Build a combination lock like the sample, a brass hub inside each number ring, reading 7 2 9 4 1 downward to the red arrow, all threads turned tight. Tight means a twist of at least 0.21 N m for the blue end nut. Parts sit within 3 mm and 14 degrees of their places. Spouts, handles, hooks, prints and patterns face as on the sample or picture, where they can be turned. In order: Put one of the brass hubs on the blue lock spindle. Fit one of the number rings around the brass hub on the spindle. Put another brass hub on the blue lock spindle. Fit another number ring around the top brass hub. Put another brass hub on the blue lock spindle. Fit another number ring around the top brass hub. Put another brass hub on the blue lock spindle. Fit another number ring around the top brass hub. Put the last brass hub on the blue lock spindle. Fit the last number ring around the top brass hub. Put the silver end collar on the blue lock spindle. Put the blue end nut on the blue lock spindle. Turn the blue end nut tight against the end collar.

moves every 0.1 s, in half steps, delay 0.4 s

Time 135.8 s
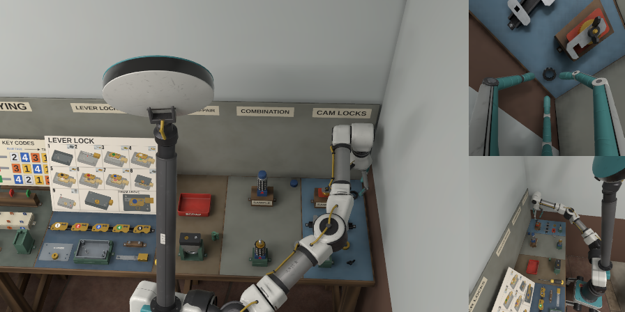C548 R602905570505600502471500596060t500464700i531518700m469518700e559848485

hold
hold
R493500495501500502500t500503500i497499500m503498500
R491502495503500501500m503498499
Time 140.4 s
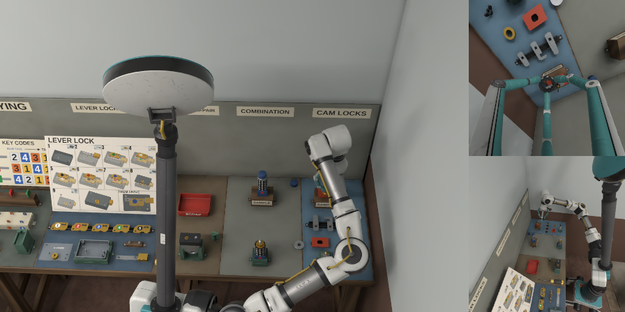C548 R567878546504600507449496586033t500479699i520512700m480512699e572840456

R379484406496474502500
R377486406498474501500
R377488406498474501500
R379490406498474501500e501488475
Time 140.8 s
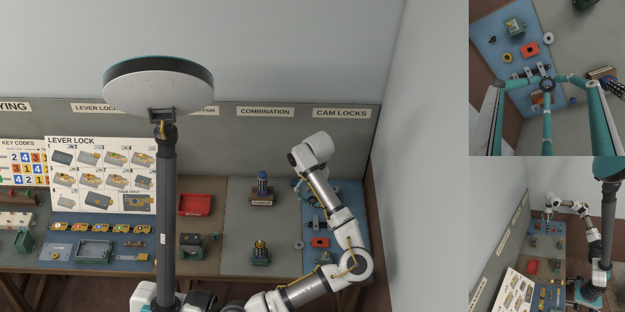C548 R551875533501600505439497579033t500479699i520512700m480512699e574839449

R379492406498474501500e498484479
R380494409498476501500e495480485
R385498414499478503500e494480487
R402506425497482504500e494484492
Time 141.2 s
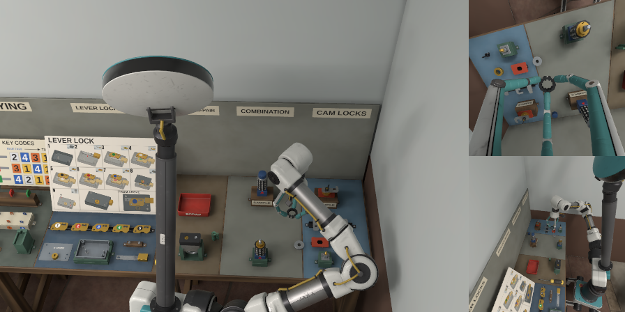C548 R532874519501600504428498570033t500479699i520512700m480512699e575838445

R424512439497484504500
R452522461
R473526480498492501500
R488520490
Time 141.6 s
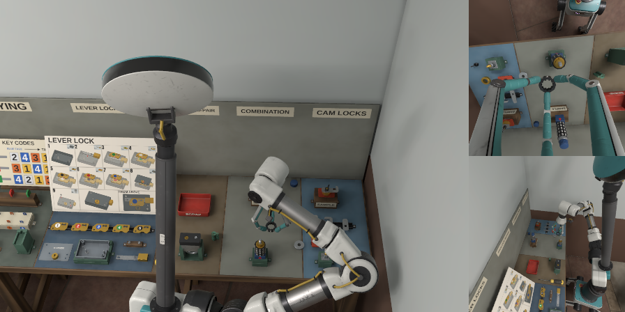C548 R514874506500600505420498560033t500479699i520512700m480512699e573834443

R494510496t500506499i491494496m507495498
hold
hold
hold
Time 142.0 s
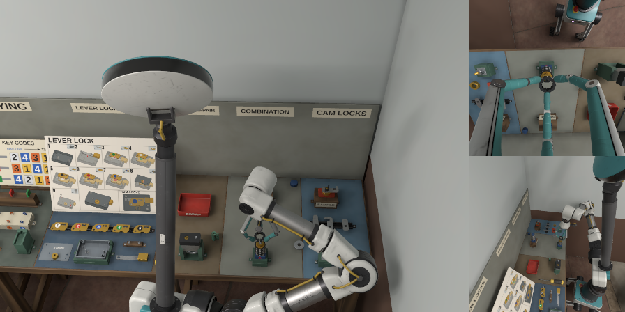C548 R508878501500600503417498556033t500479699i520512700m480512699e573834442

hold
hold
R498498501
hold
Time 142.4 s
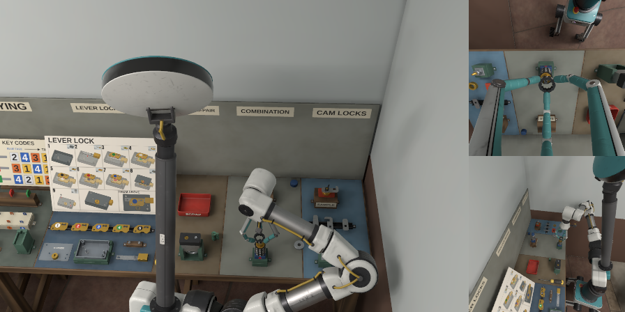C548 R508878501500600503417498556033t500478700i519512699m479512699e574834442

R498498501
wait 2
R500504500
R502510499501498497500
R502522499
R500528500
R496524502494500496500
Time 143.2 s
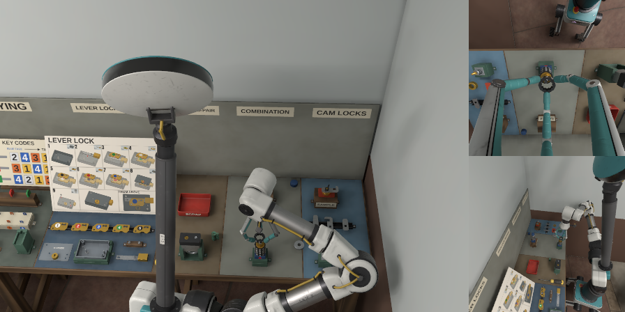C548 R508878501500600503417498556033t500478700i519512699m479512699e574834443

R495516504485500496500
R495508507479500494500
R495504509477500493500
hold
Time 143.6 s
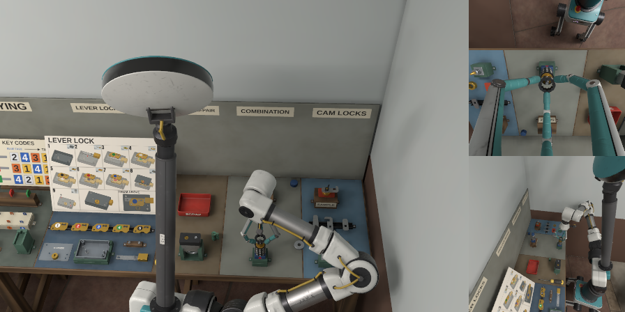C548 R509882502501600503417499555033t500478700i519512699m479512699e574836443

hold
hold
hold
hold
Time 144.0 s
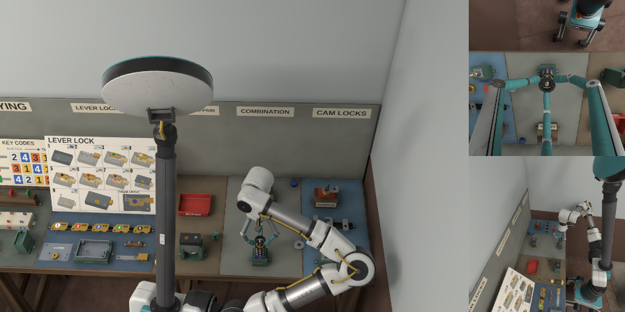C548 R509884502504600492417507555033t500478700i519512699m479512699e572834449

R496498500499500498500
R496500500
R494500501
R496502500500498500500
R496502500i492494498m509496498
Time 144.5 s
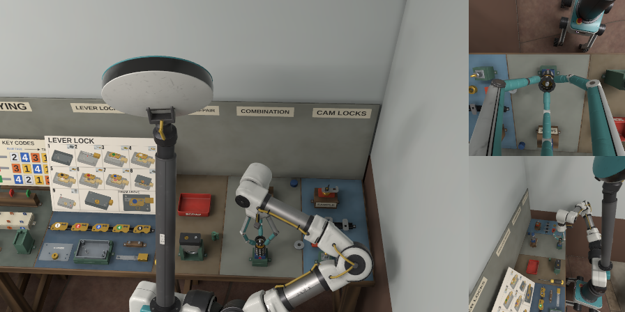C548 R509884502504599490417509555033t500478700i519512699m479512699e571833450

R497504499
Re503504496
R497502495
R498500492
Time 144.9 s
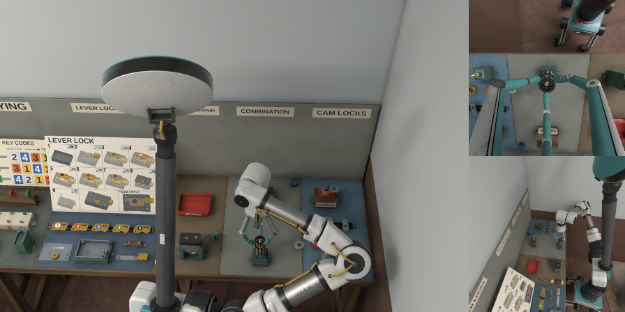C548 R508884502505599490417509554033t500478700i519511699m479512699e571833451

hold
R500500491
R500500491503500501500
R500500491508500503500i491495497m507494497
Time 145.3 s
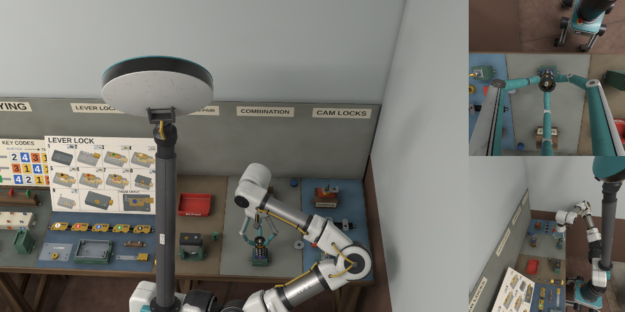C548 R508885502504599490416509554033t500478699i520511699m480512699e571833450

R498502492515500504500
R499506494518500505500
R497506495520500504500
R498508496515500504500
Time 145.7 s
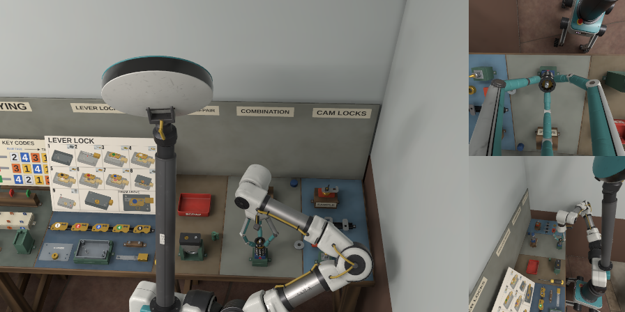C548 R509885501504599491416509554033t500478699i520511699m480512699e572834449

R498508496
hold
R497502499m509496498
hold
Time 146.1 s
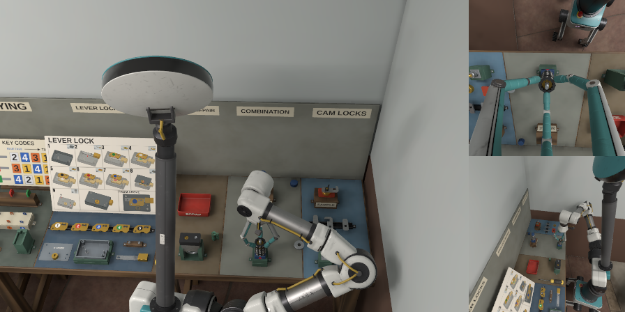C548 R509886501502600500416502555033t500478700i520512699m479511699e574837444

hold
R497498499500502500500t500505498i493495498m507497498
R497498499500504500500t500502499i497498499m502499499
R497496499t500499500i500501500m499500500
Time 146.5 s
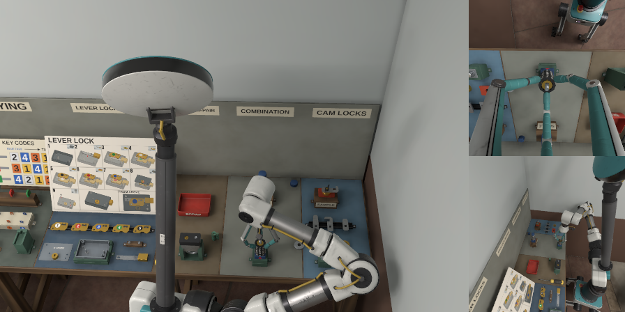C548 R509887501501600503416499555033t500478700i520512699m480512699e575838443

R497492499i501501500m499500500
R497480499t500498500i502501500m499501500
R500464500t500498500i502501500m498501500
R512440503500502500500t500494500i504502500m496503500e496484491
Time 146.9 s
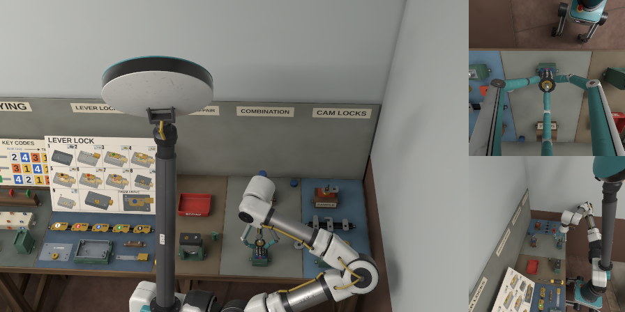C548 R509887501501600503417499556034t500477699i520512699m479512699e575838443

R529424510500504500500t500489500i509505500m491505500
R561432524500510500500i507504500m493504500
R589456537500514500500
R611496546498518501500
